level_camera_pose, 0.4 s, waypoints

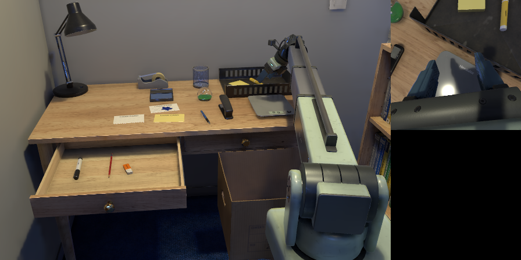R 302 602 1669, -41 79 45, 72 -1 69, 62. Camera 1479, -1 46 89, 100 1 0
R575651667459579545572499569062

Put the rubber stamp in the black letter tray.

R575651628453581535557498582062
